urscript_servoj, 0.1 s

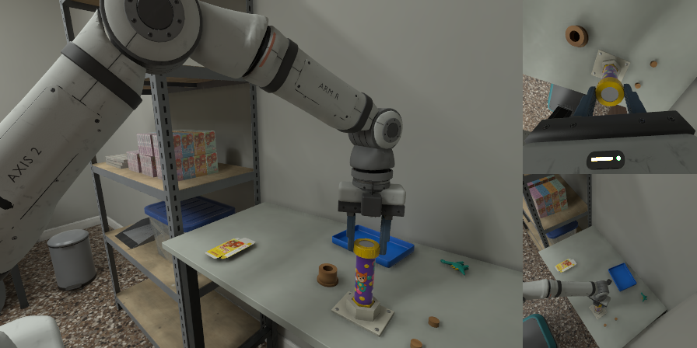R joints 20 36 82 0 63 131, 634 -205 154, 0 1 -100, 49 -87 -1, 46. Torso joints 446. Camera 162 -423 419, 66 71 -23, 73 -69 -4
servoj([0.3453, 0.6292, 1.4271, 0.0068, 1.0917, 2.2791])
rq_move(148)
set_torso([0.446])

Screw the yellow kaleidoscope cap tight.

servoj([0.3424, 0.6249, 1.4362, -0.0014, 1.0769, 2.3522])
rq_move(163)
